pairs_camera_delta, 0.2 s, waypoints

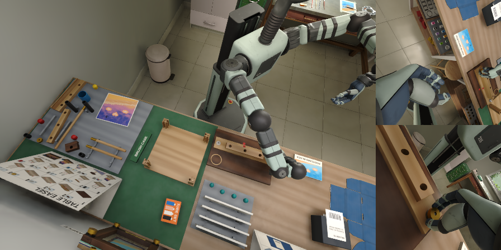R 434 176 945, -3 42 91, 0 -91 42, 23, tips 13 21 104, 20 57 106, 6 57 105, -8 34 55. L 727 -124 875, -93 34 11, -31 -60 -74, 20, tips 12 -23 105, 18 -55 105, 3 -55 105, -10 -56 102. Base. Camera 962, 3 -42 -91

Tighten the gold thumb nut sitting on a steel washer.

R: position x=+0 y=-1 z=+0 rotation rx=+0.1 ry=-0.9 rz=-1.8 grip=-17 thumb thumb_x=+0 thumb_y=+3 thumb_z=+0 index index_x=+0 index_y=-5 index_z=+0 middle middle_x=-1 middle_y=+0 middle_z=+0 ring ring_x=+0 ring_y=+0 ring_z=-1 | L: position x=+0 y=-1 z=+0 grip=-1 thumb thumb_x=+0 thumb_y=+0 thumb_z=+0 index index_x=+0 index_y=+0 index_z=+0 middle middle_x=+0 middle_y=+1 middle_z=+0 ring ring_x=+0 ring_y=+0 ring_z=+0 | base forward=+0 left=+0 turn_left=+0.0
